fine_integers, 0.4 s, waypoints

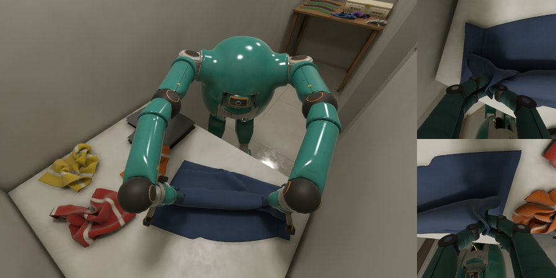R 606 -233 912, -45 12 -89, -25 -97 0, 0, tips 0 -9 145, 12 5 145, -12 3 145. L 610 106 889, -32 11 -94, -4 -99 -10, 0, tips 0 11 145, 12 -2 146, -12 -3 146. Base. Camera 867 -114 1490, -65 -2 -76, -6 100 2
60638,-23305,91246,-29678,3768,7239,0,0,-906,14458,1152,508,14507,-1151,346,14532,60958,10633,88853,-29989,419,4928,0,0,1085,14467,1151,-231,14628,-1152,-322,14609,0,0,0

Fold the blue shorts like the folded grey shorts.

60793,-23313,91233,-29708,3774,7192,0,0,1686,12876,1152,-1320,13522,-1152,-1576,13509,60897,10650,88701,-29984,412,4925,0,0,-1564,12895,1152,1883,13410,-1152,1701,13394,19,-11,4
